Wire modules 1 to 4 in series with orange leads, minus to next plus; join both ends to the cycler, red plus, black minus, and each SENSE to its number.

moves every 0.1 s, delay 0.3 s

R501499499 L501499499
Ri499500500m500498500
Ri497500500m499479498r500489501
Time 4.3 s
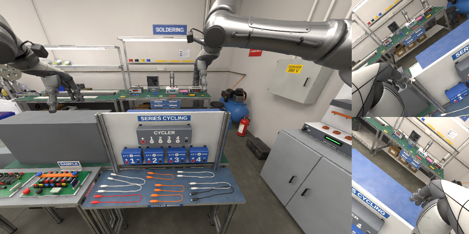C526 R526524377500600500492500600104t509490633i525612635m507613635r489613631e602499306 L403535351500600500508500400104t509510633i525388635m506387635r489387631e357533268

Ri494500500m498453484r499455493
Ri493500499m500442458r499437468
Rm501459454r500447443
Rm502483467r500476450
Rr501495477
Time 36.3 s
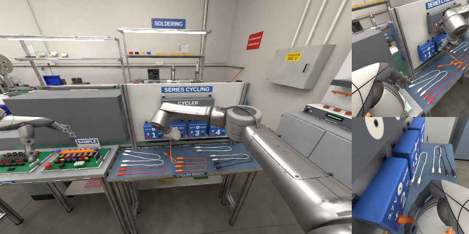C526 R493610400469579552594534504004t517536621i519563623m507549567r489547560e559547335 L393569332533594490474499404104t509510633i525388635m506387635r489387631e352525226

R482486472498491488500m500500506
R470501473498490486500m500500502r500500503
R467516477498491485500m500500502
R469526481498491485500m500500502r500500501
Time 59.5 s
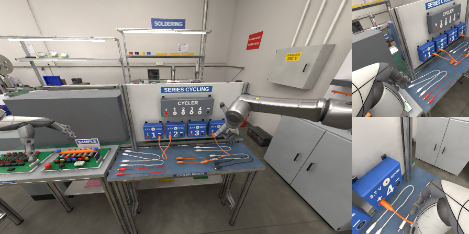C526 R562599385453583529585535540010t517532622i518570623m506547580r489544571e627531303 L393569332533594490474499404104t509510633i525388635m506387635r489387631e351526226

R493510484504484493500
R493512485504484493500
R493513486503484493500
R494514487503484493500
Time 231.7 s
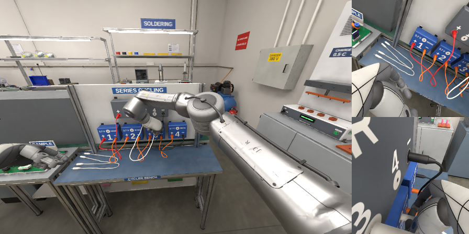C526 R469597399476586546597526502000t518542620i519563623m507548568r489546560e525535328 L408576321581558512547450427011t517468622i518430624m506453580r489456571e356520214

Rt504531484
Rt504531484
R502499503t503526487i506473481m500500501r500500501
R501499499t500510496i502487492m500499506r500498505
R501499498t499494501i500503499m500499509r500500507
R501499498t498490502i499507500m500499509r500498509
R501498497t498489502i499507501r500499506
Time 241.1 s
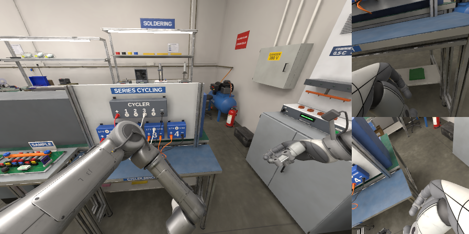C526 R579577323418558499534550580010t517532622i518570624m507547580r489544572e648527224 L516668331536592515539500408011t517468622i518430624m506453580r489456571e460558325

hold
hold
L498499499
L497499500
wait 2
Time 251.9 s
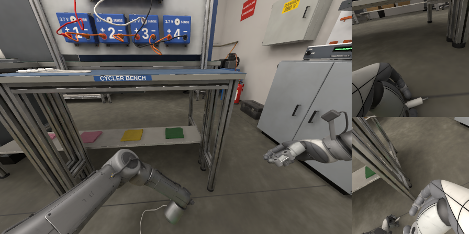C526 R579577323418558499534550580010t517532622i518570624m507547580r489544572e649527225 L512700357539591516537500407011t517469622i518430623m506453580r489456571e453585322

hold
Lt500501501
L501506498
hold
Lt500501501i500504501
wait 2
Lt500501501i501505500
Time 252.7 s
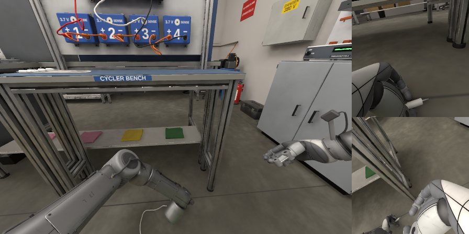C526 R579577323418558499534550580010t517532622i518570624m507547580r489544572e649527225 L512700358539591516537501407010t516470621i519434623m506453580r489456571e453585322

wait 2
L501504497499501499500i500504500
L501503497
L501502497499501500500i500504500
Li500505500
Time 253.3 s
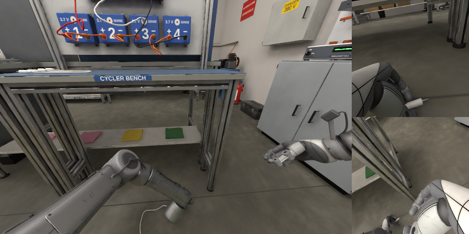C526 R579577323418558499534550580010t517532622i518570624m507547580r489544572e649527225 L512700358539591516537500407009t516470621i519437623m506453580r489456571e453585322

hold
Li500505500
Li500505500
Lt500496500i501505498
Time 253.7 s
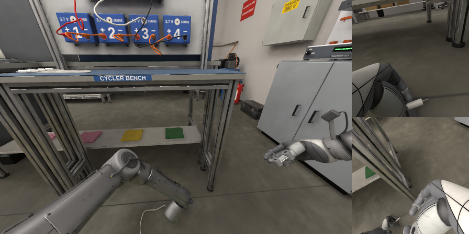C526 R579577323418558499534550580010t517532622i518570624m507547580r489544572e649527225 L512700357540591515536500407007t516469622i519439624m506453580r489456571e452585322

Lt501483495i503515490m500500497r500500498
Lt503473489i506523482r500500497
Lt503471488i506524481m500500496r500500497
Lt503471489i505523483m500500497r500500497
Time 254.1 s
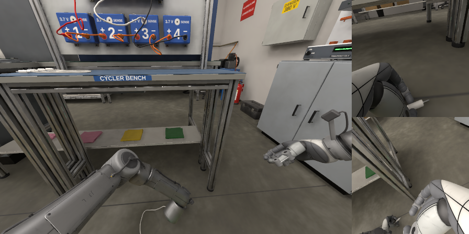C526 R579577323418558499534550580010t517532622i518570624m507547580r489544572e649527224 L513700357540591514536499407002t517467621i520444622m506453580r489456571e452585322

Lt503471488m500500497r500500497
Lt503472488m500500497r500500497
Lt503472488m500500497r500499497
L500500500501499500500t503472488m500500497r500499497
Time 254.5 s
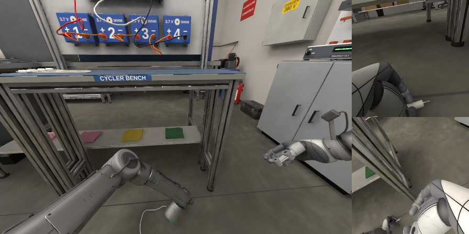C526 R579577323418558499534550580010t517532622i518570624m507547580r489544572e649527224 L513700357540591514536499407000t517466621i520445621m507453576r489456567e453585322

L500498500t503472488m500500497r500499497
L500496500501499500500t503472488m500500497r500499497
L500493500t502474489i505523484m500500497
L500491500t502479492i504518488m500499497r500499498
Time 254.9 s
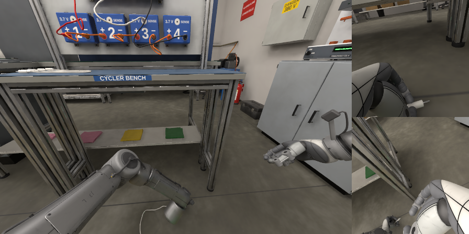C526 R579577323418558499534550580010t517532622i518570624m507547580r489544572e649527224 L513700357539591515536500407000t517465621i520445622m507453571r489455563e453585322

L500488499t501485494i503514491m500499497r500499498
L500481495t500489496i502510494
L500474490t500489496m500499499
L499469483t500487495i502512493m500499500e499475506
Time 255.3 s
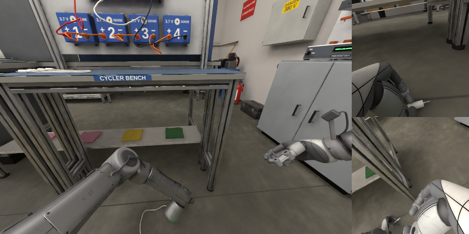C526 R579577323418558499534550580010t517532622i518570624m507547580r489544572e649527224 L513696356539590516537500407000t517465622i520445622m507452568r489454560e452582323

L499468477t501483494i503514491r500500501
L499469474t502480492i503517488m500500501
L500471471t502477490i503520486
L499473469t502474489i505522484
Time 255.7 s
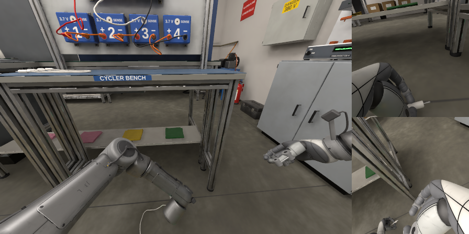C526 R579577323418558499534550580010t517532622i518570624m507547580r489544572e649527224 L512685351539590516537501407001t517466621i521445623m507451567r489453559e451574325

L499474468t503472487i506524482
L499475467t503472487
L499475468t503470486i506526481
L499478470t503470486
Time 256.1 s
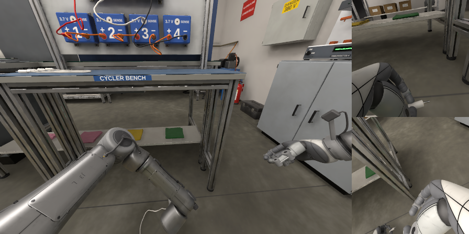C526 R579577323418558499534550580010t517532622i518570624m507547580r489544572e649527224 L512673338539590516537501407001t517465621i520445622m507451567r489453560e450565326

L500482474t503470486
L500490484t503470485i506526480e507494500
L500497494t503470485
Lt503472486i506524481
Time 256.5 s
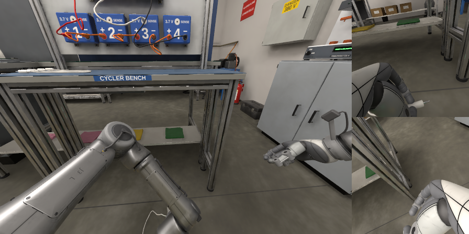C526 R579577323418558499534550580010t517532622i518570624m507547580r489544572e649527224 L511663325540590516537501407000t517465622i520445623m507451567r489453560e451559327

Lt502477490i504520486m500499499r500499499
Lt501483493i503515491m500499498r500499498
Lt501487495i502512493m500500499r500499499
Lt501487494
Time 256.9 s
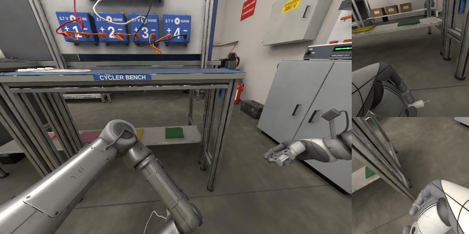C526 R579576323418558499534550580010t517532622i518570624m507547580r489544572e649527224 L511661322539590516537500407000t517465622i520445623m507451567r489453560e453557326

L501500500t501487494m500501501r500500501
Lt501486495
L500499500t501486495i500513492m500500501r500501501
Lt501486496
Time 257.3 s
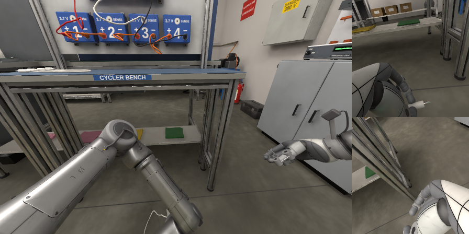C526 R579576323418558499534550580010t517532622i518570624m507547580r489544572e649527224 L511661322539591516537500407001t517465622i522445623m507451566r489453559e453557326

Lt501486496
Lt502486495
hold
hold
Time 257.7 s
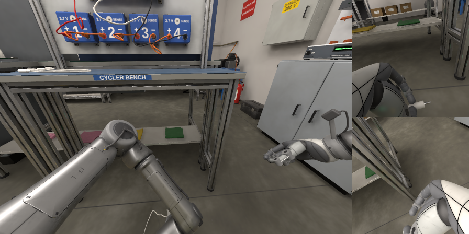C526 R579576323418558499534550580010t517532622i518570624m507547580r489544572e649527224 L512661322539591516537500407001t517465622i522444624m507451567r489453560e453557326

R500497500e500496502 L500497500e500498500
R500492500e500492502 L500493500e500494500
R499488499e500488502 L500489500e500490500
R499484499e500484501 L499485500e500485500
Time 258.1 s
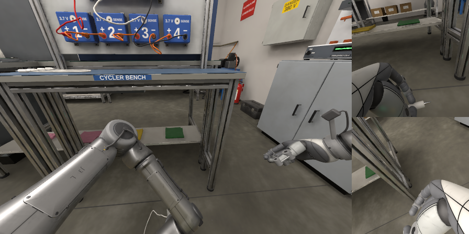C526 R579576323418558499534550580010t517532622i518570624m507547580r489544572e649527224 L512661322539591516537500407001t517465622i522444624m507451567r489453560e453557326

R499480499e500481501 L499480500e500481500
R500476499e500480501 L500476500e499478500
R500473499e500478501 L500473499e499475500
R499473500e500477501 L500473499e500475500
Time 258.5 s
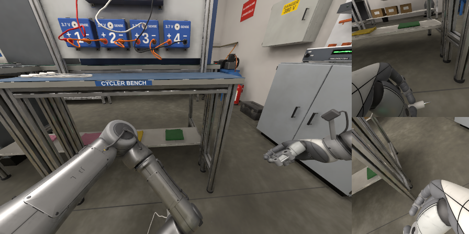C526 R579577323418558499534550580010t517532622i518570624m507547580r489544572e649528224 L512661322539590516537500407001t517465622i522444624m507451567r489453560e453559326

R499477500e500479502 L500477500e500478500
R499479500e500480502 L500480500e500480500
R500480499e500480501 L500481499e500482500
R500478499e500480501 L500478499e500479500
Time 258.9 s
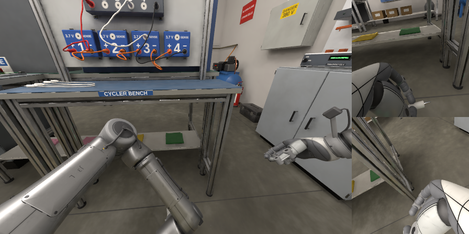C526 R579575323418558499534550580010t517532622i518570624m507547580r489544572e649527224 L512660322539590516537500407001t517465622i522444624m507451567r489453560e453556326

R499478499e500480502 L500478500e500479500
R499478499e500479502 L499478500e500479500
R499478500e500478502 L499478499e500479500
R499479500e500479502 L500479499e500480500
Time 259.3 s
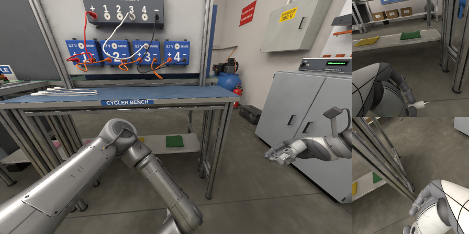C526 R579575323418558499534550580010t517532622i518570624m507547580r489544572e649527224 L512659322539590516537500407001t517465622i522444624m507451567r489453560e453556326

R499480499e500480501 L500480500e500481500
R500480499e500481501 L500481500e500482500
R500478499e500481501 L500479500e500480500
R499479499e500480502 L500480499e500480500
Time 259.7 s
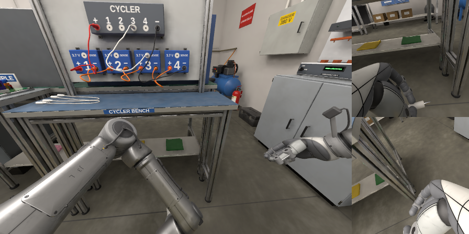C526 R579575323418558499534550580010t517532622i518570624m507547580r489544572e649528224 L512660322539591516537500407001t517465622i522444624m507451567r489453560e453557326

R499479499e500479502 L499479499e500480500
R499479499e500479502 L499479500e500480500
R500477499e500479502 L500477500e500478500
R500477499e500478502 L500477499e500478500
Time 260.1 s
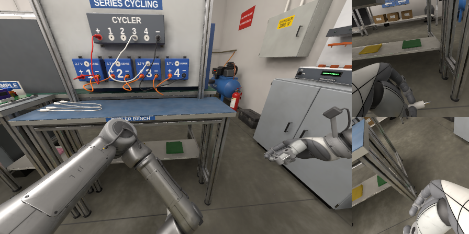C526 R579575323418558499534550580010t517532622i518570624m507547580r489544572e648528224 L512660322539591516537500407001t517465622i522444624m507451567r489453560e453558326

R499477500e500477502 L500478499e500478500
R499478500e500479502 L499478500e500479500
R499480499e500481502 L499480500e500480500
R499480499e500480501 L500480499t504486495i501514491e500481500
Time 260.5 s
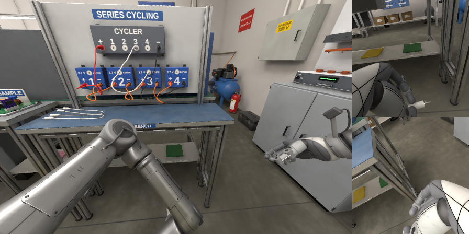C526 R579575323418558499534550580010t517532622i518570624m507547580r489544572e648528224 L512660322539591516537500407001t517465622i522444624m507451567r489453560e453558326

R499480499e500481502 L500480499t504486495e500482500
R499482499e501481502 L500483500t504486495e500483500
R499486499e501481502 L500487500t504486494e501486500
R500491499e500488502 L499491499t504486494
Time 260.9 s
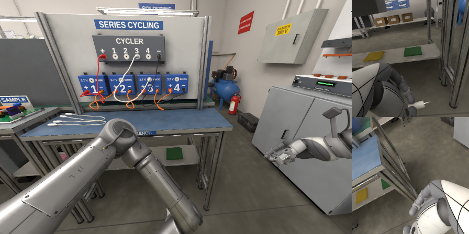C526 R579575323418558499534550580010t517532622i518570624m507547580r489544572e648528224 L512660322539591516537500407001t517465622i520444624m507451567r489453560e453557326

R500496499 Lt504486495
Lt504486495
L500498500t504486495
L500498500t504485495
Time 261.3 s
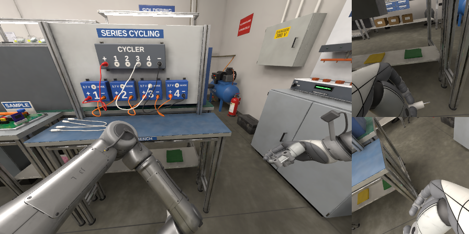C526 R579577323418558499534550580010t517532622i518570624m507547580r489544572e649527224 L511662322539591516537500407001t517465622i519444624m507451567r489453560e453558326

Lt504486495
Lt504486495
hold
R499497499 L499497500
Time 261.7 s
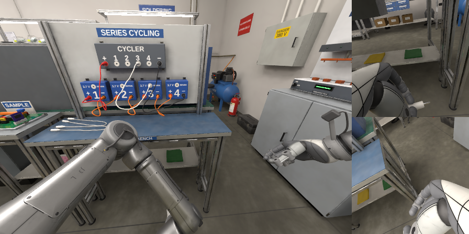C526 R579577323418558499534550580010t517532622i518570624m507547580r489544572e649527224 L512661322539591516537500407001t517465622i519444624m507451567r489453560e453558326

R499493499e500494502 L499494500e500494500
R499489499e500489502 L500489499e500490500
R499485499e500485502 L500485499e500486500
R499481499e500482502 L500482499e500483500
